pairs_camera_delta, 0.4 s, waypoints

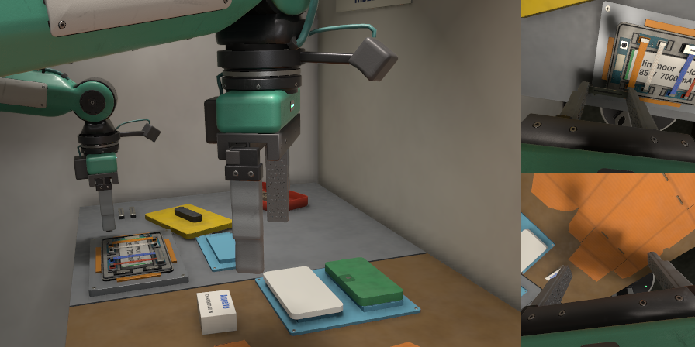R 4 48 469, 3 97 24, -21 24 -95, 110. L -269 78 967, 4 97 25, 28 23 -93, 55. Base. Camera 353, -3 -97 -24

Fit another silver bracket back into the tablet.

R: position x=+0 y=+0 z=+0 rotation rx=+0.0 ry=+0.0 rz=-0.1 | L: position x=+28 y=+23 z=-92 rotation rx=-0.4 ry=+0.2 rz=+0.1 grip=-15 | base forward=+0 left=+0 turn_left=+0.0
